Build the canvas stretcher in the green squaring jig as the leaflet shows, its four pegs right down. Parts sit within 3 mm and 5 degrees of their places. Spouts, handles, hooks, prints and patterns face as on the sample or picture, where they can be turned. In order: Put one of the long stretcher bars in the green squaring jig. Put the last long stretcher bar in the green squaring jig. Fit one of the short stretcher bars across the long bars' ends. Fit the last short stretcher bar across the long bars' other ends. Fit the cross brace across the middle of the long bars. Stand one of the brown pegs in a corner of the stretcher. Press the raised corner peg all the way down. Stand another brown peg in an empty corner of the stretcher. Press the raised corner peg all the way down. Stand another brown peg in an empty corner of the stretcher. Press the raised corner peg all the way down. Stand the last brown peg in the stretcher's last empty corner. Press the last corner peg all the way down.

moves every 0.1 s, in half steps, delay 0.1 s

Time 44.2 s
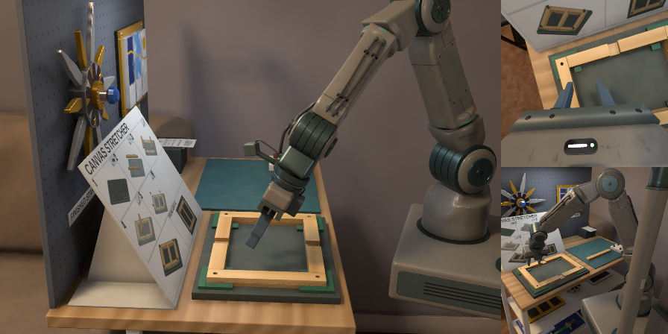C519 R503622504456590505524507597043e582519546

R517490608496528500500
R517496608495528498500
R518500610495532498500
R518500610495534498500
R519500608495536498500
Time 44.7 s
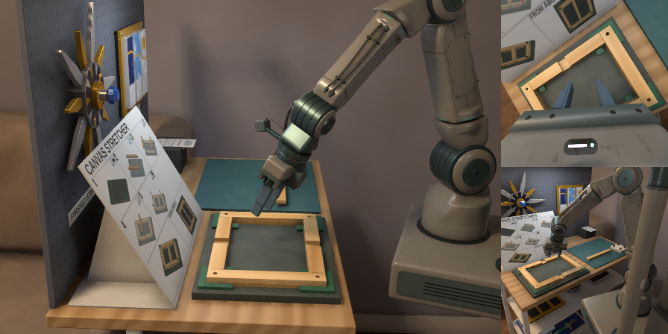C519 R507621533459591512550512586043e593513556

R519500609496538495500
R519500608498538495500
R518500606498536496500
R520500605500538496500
R520500605500538496500
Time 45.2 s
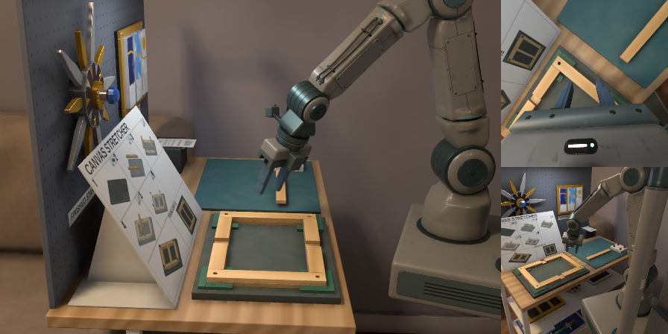C519 R511621562468592521576512563043e598512561

R518500606502538495500
R520500607504536494500
R520502607504532494500
R519502609505528496500
R519506609505528498500
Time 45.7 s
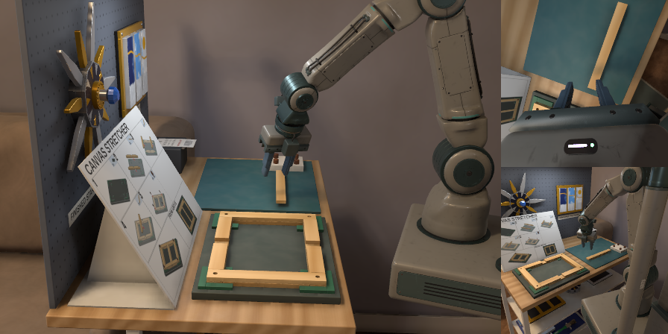C519 R515621591481593531593507535043e596512566

R520510607507530495500
R519518599508534494500
R516524587508534494500
R513528560509528496500e452518506
R509530535507522497500
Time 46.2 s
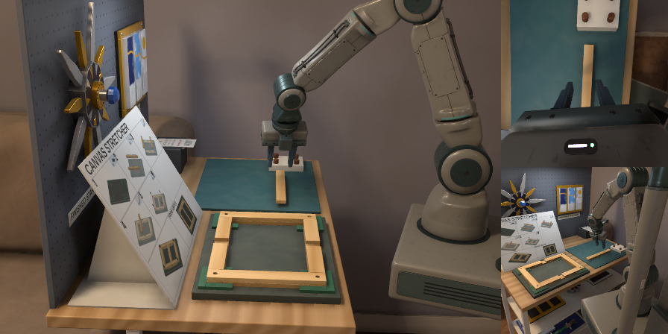C519 R520625617496591540600501507043e588515571

R504526514505514498500
R501520506504508498500
R501512502
R500506500
hold
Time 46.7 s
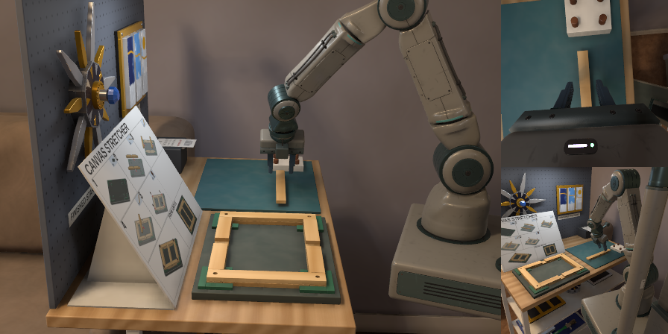C519 R520631620501590544600500498043e580518571

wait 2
R499510498
R499522498501502502500
R500530500
R502530499
R502526499
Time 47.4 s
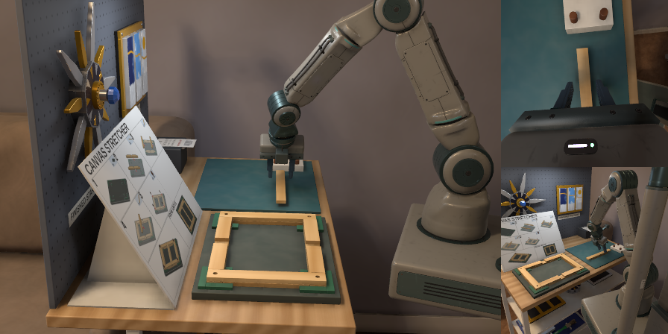C519 R520635620501590544600501497043e577520571

R502520499
R500512500
R501506502
hold
R500500500
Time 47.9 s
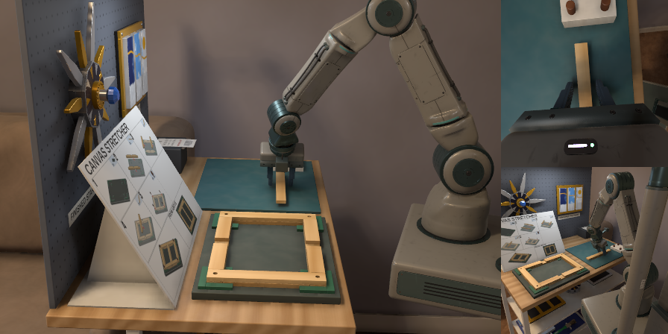C519 R520640620501590544600501497043e574521571

hold
hold
R500500500498500501460
R500500500498500501460
R500500500500500500468
R500500500
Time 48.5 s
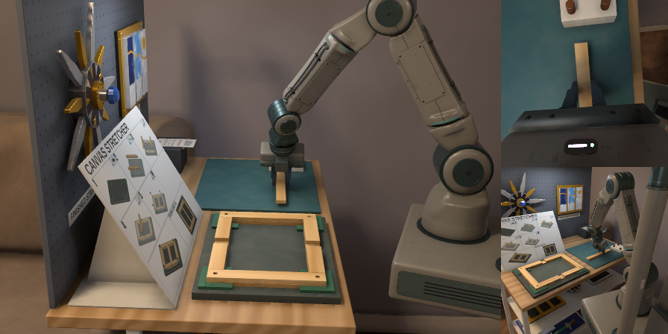C519 R520640620500590544600501497023e574521571

hold
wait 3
R500486500
R500472500500498500500
R498456495496490502500
R494446487493480503500
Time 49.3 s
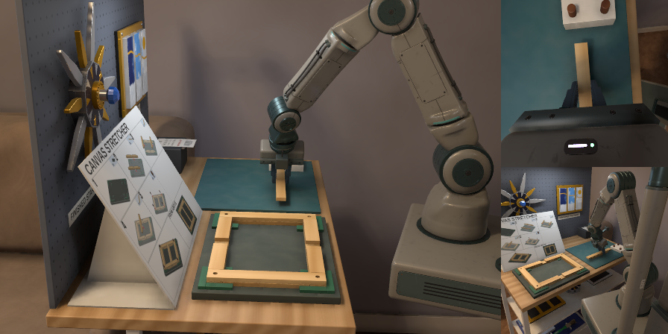C519 R520637620500590544600501497023e576520571

R491446474492470506500
R489454459492466508500
R485464445492464508500
R483470436492464506500
R481478426493464505500
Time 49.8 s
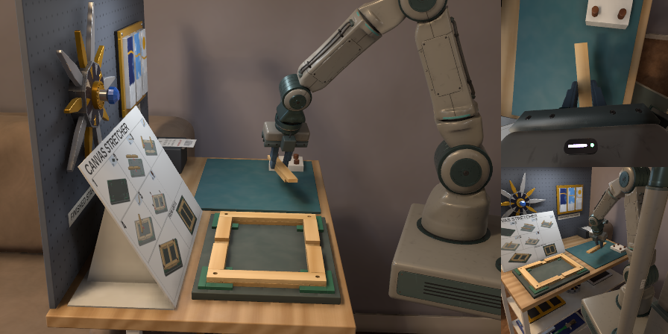C519 R518624611485592536597506524023e591514571

R481484417494464507500
R479488407494462507500
R478492400496462506500
R477498401498462505500
R479498407498462505500
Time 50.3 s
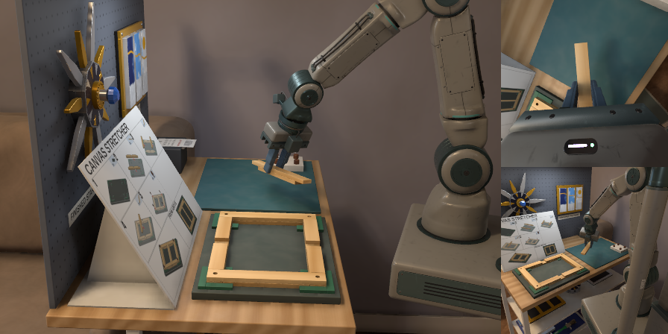C519 R513620588470592523583513554023e600511567

R481500412498464505500
R481500412498464505500
R480500408500462504500
R481500406500464504500
R480502400502466504500
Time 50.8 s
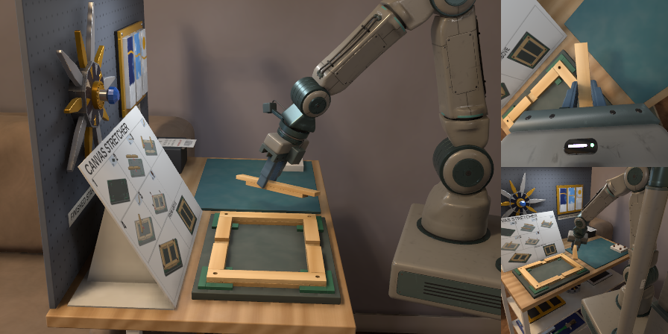C519 R508620563460591510559517579023e600511564

R478504394502466504500
R478510394502464504500
R480516400502464504500
R483522411503464501500
R486528428503464501500
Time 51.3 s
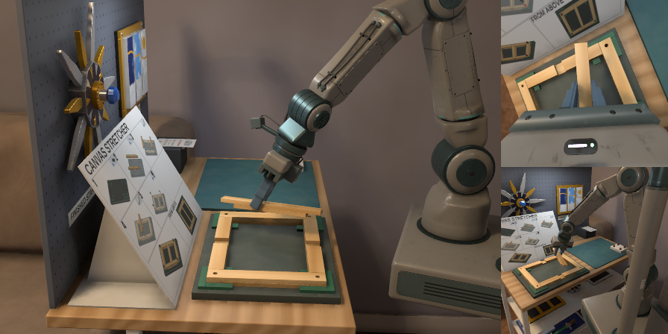C519 R504622536455589498530516594023e593513561

R491532449501468502500
R495534469501476502500
R499530487501484502500
R500524496501492502500
R502514499
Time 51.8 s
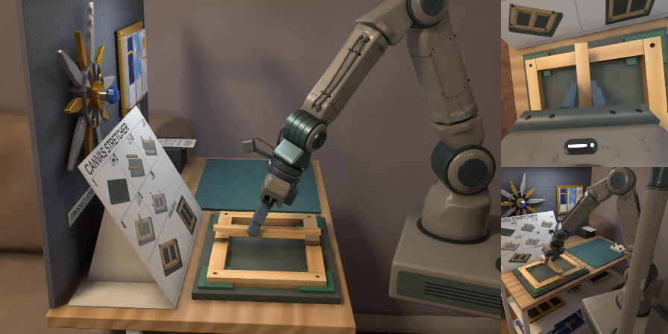C519 R502630523456589489505515599023e584516559

hold
R501500502
hold
hold
hold
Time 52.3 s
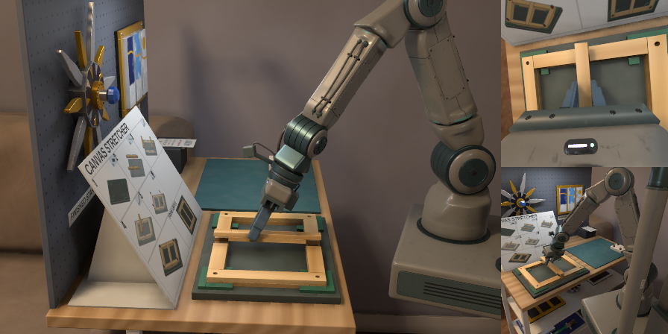C519 R502632523456589489504515599023e583517558

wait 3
R500502500500498500500
R500506500
R500514500
R502520499
R501516502
R501508502502500499500
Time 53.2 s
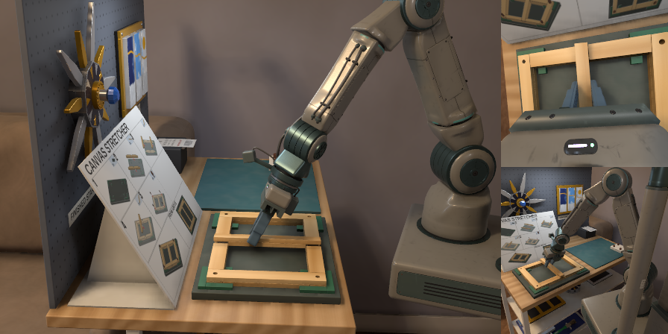C519 R502635523456589488503515599023e581518557

R501504502508500499500
R501504502513500499500e503502468
R500506500517498499500
R500508500520500500500
R498508501513500501500
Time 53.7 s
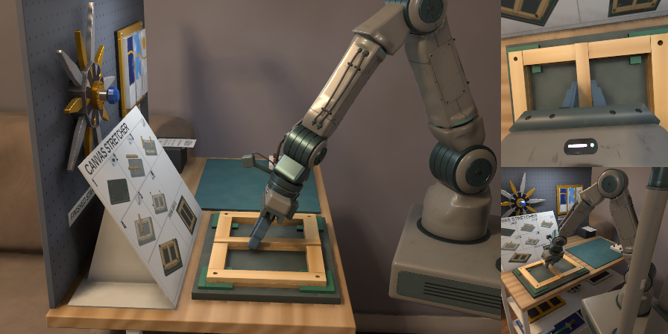C519 R502637524456590497502504600023e581518551

R500504500
hold
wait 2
R500502500500500500517
hold
hold
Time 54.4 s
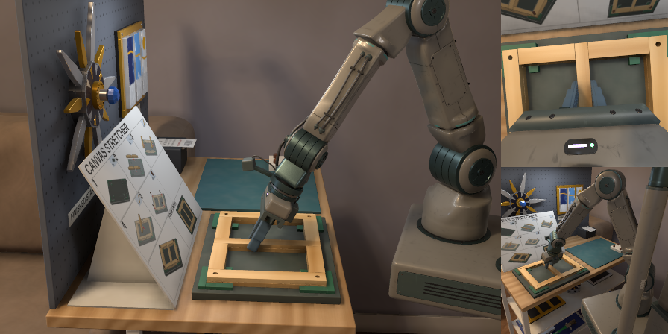C519 R502638524456590501502500600023e581519547

hold
hold
hold
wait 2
R500488500500500500492
R501472502
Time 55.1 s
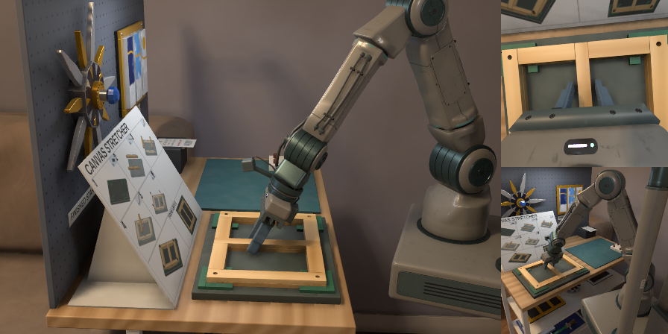C519 R502638524456590501502500600040e581519547

R502448510499506498500
R502430521497514497500
R506428548497520497500
R510438574497522497500
R512456593497522497500
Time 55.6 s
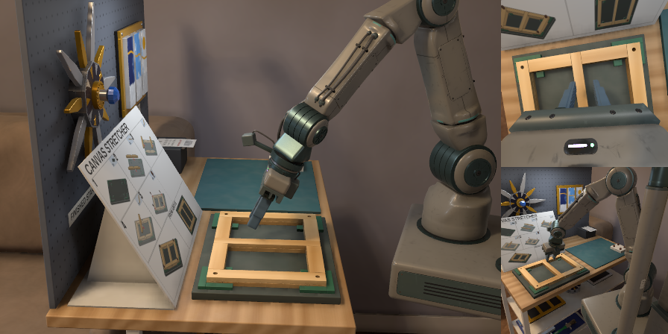C519 R502624529457590503511502599032e589515555

R516472602497522499500
R516486607497520499500
R515492605499520498500
R514496607499520498500
R514498607499522498500
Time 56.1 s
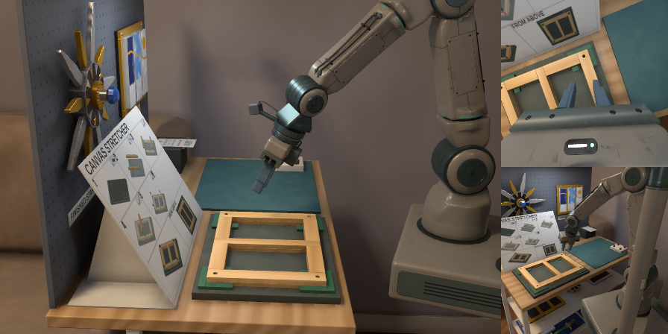C519 R506617556460591509530504595032e599511562

R517500608499524498500
R516502607499524498500
R514500607499524498500
R515500609501524497500
R517500608501526497500
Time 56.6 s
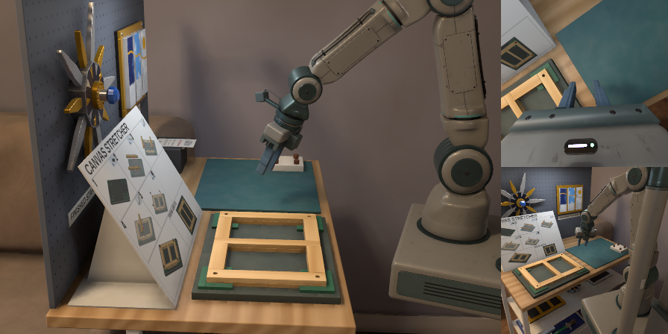C519 R509617584464592515550505587032e601511567

R516500607502526499500
R514500607502524499500
R514500607504524498500
R516500607504522500500
R516500607504518500500
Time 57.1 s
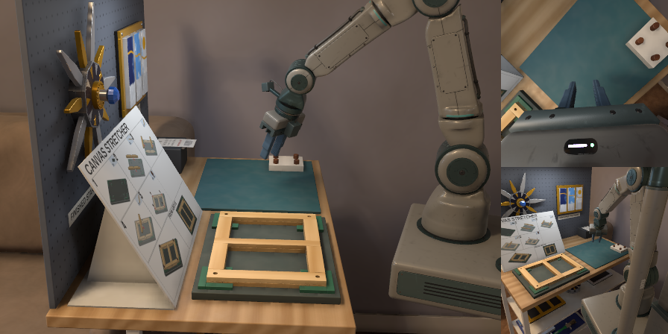C519 R512617614470592524568503573032e597512573

R517502608503518501500
R514506607503518501500e470514531
R514512603504518500500
R514520597504520500500
R513528579504520500500
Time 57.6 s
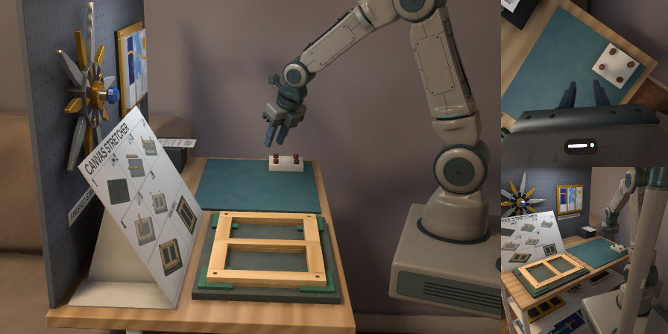C519 R515618642475591532580501560032e590516581

R509532555504518500500
R503530527504512500500
R502524510503508501500
R503514501
R502506499
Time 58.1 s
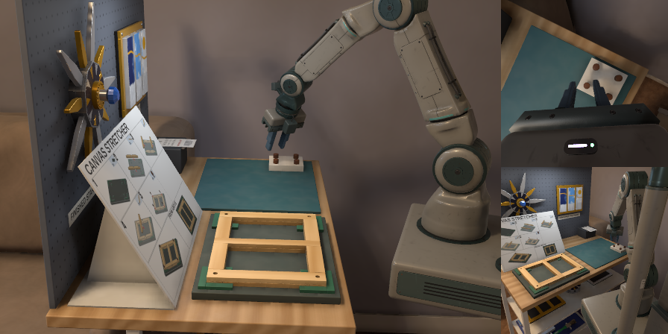C519 R517626655479590537587500549032e582520586

hold
hold
hold
R501510502500500500496
R502520504
R502528504
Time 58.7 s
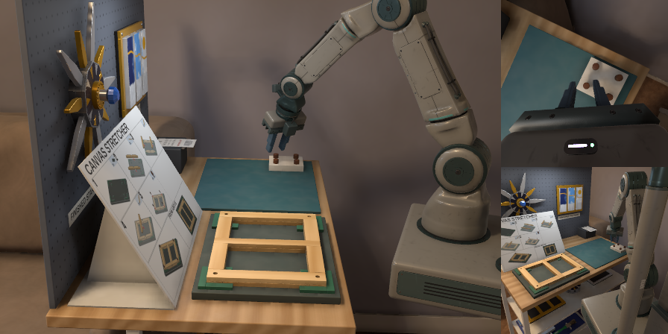C519 R517627655479590538588500548029e581520586

R501530502500502500500
R503526501
R500520500
R500510500
R500506500
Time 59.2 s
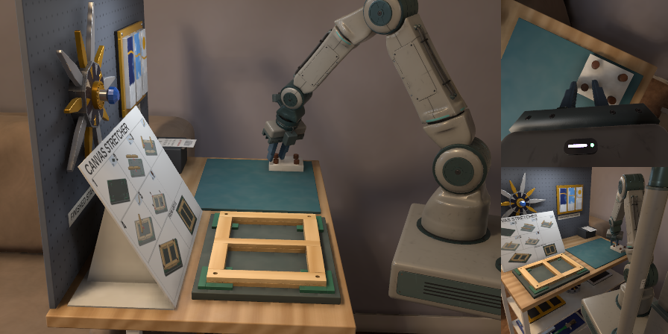C519 R518634656480590538588500548028e577523588

hold
hold
hold
R500500500500500500472
hold
hold
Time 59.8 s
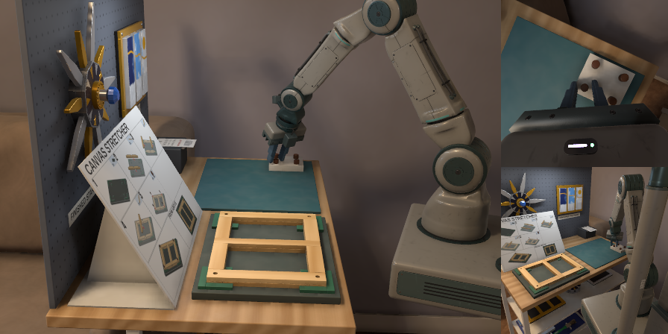C519 R518635656479590538588500548015e577523588

hold
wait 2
R500486500
R500472500
R500456500
R501446497
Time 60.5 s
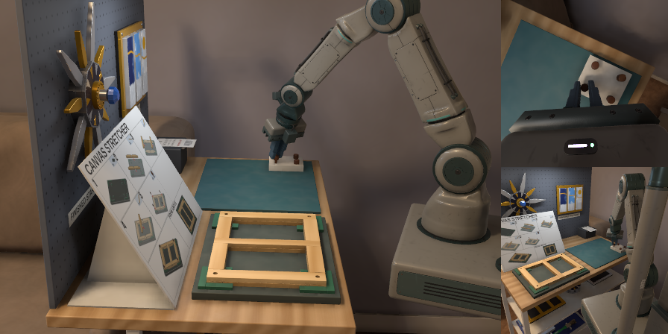C519 R518631656479590538588500548015e578522588

R504438483500498500500
R506438463
R510452432499498498500
R514466407499496498500
R517480394
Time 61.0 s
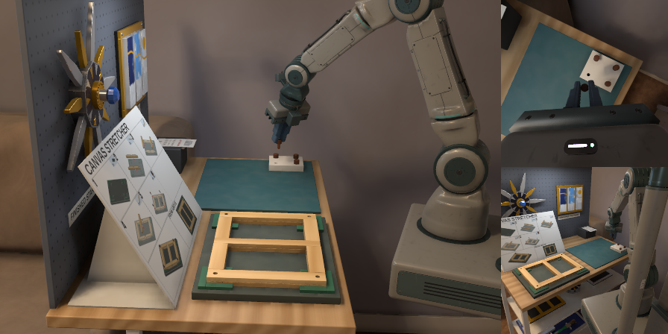C519 R520617645479590537587500549015e589516580

R518488392500498500500
R516496391500498500500
R516498391500496500500
R517500390
R518500392497498499500
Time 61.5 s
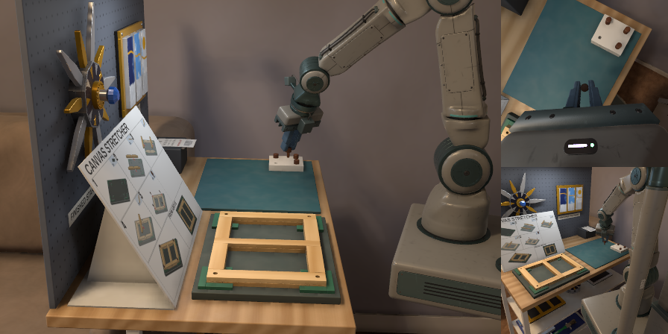C519 R525614616478590537586500552015e604511569

R516500391497496499500
R516500392
R518502392500496500500
R516502391
R516506391
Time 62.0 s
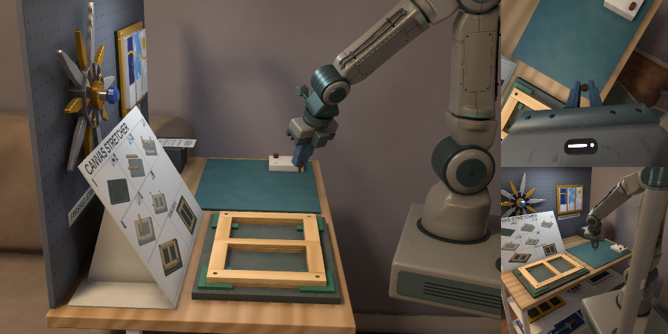C519 R530614587476590536584500554015e614509564

R516512392497498499500
R516518397497496499500
R515528404500496500500
R510540424500496500500
R507544447
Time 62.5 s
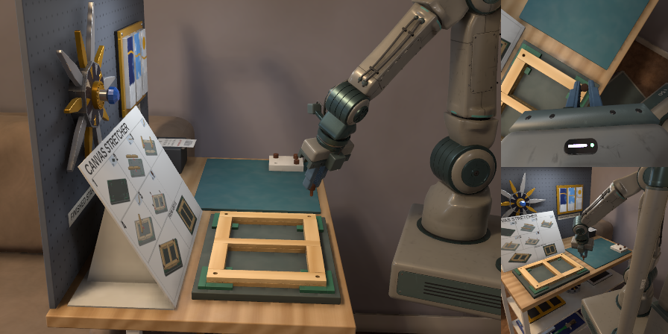C519 R535619559475590536583500556015e614509561

R503540472
R502530490
R502518499
hold
R498502501
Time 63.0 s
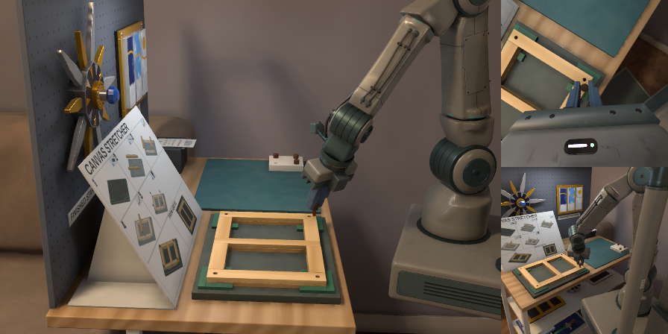C519 R536627554476590535582500557015e606510559

R498500501
hold
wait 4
R496500506
R492502512500498500500
R490504517
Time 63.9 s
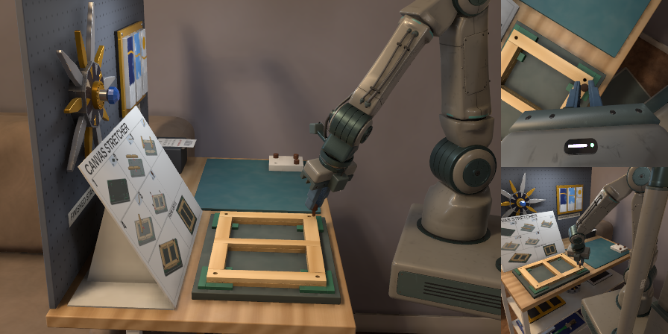C519 R536627555475590535582500557015e605510559

R492504517
R495504509
R497506503
R500508500
R500510500
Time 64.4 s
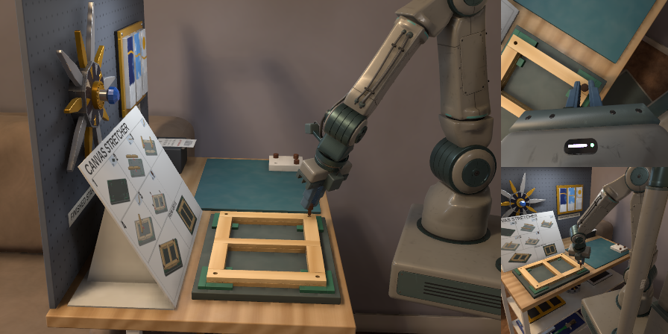C519 R534629558475590535582500557015e604511559

hold
R500504500
hold
hold
R500500500
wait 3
R500500500500500500514
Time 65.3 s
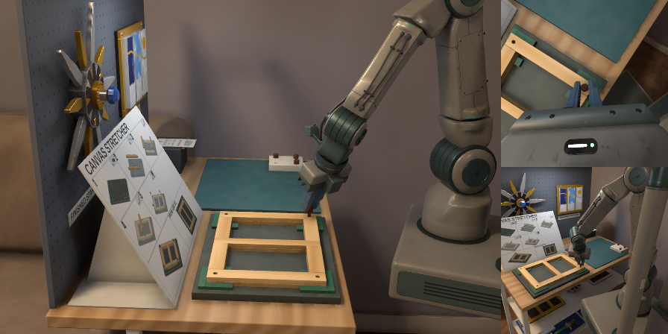C519 R534630558475590535582500557015e602511559

hold
hold
hold
R500488500
R501480502
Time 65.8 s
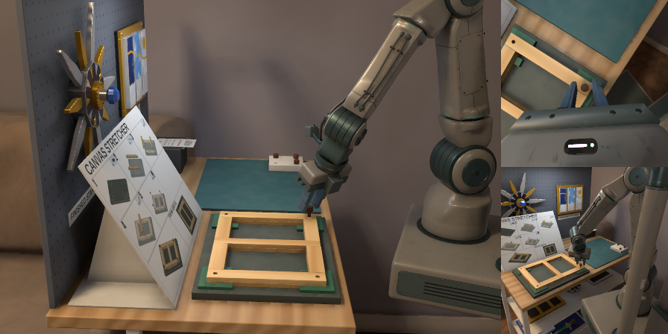C519 R534630558475590535582500557029e602511559

R507480506
R511490510
R513498514
R513504516
R511510510
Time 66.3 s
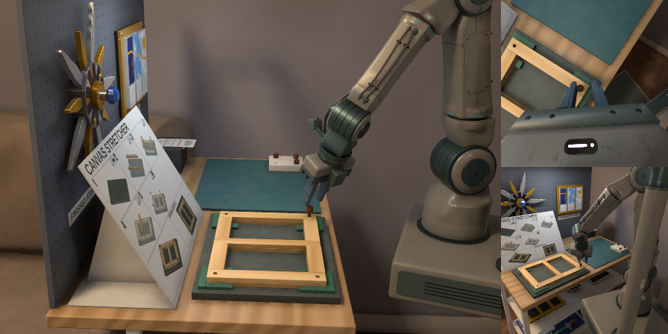C519 R536627560475590535582500557029e607510560

R506514504
R501518502
R500520500
R500524500
R500524500
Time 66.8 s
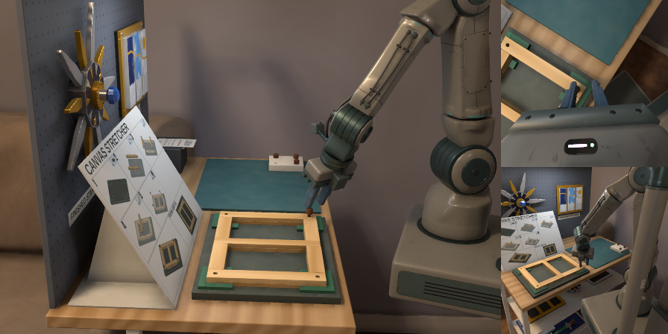C519 R537630561474590535582501557028e606510560

R501522502
R499516503
hold
R499514503
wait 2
R499518503
R499520503
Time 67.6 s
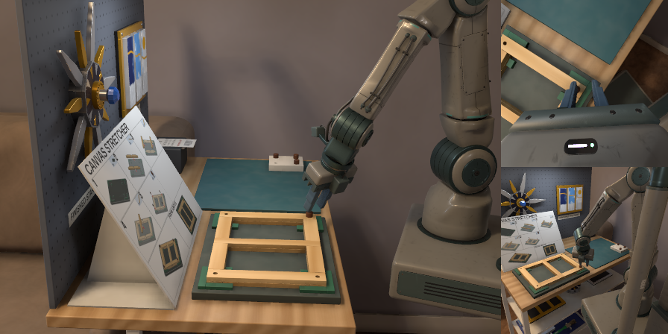C519 R537631561474590535582502558028e605510560

hold
hold
R499508503
R500490504
R499460518501502497500
R499436538502506499500
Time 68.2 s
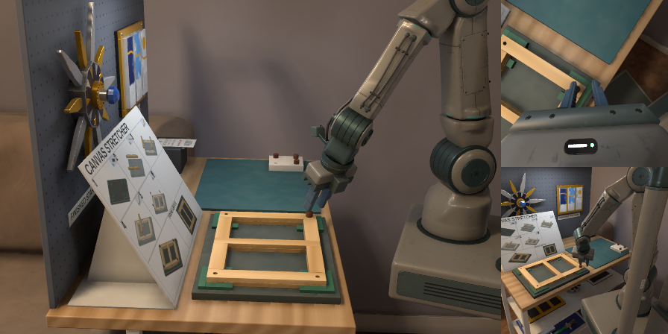C519 R537630561474590535582501558029e606510560

R499438568502508499500
R497454593502506499500
R497472608502506499500
R499484612503506501500
R499492612501506502500
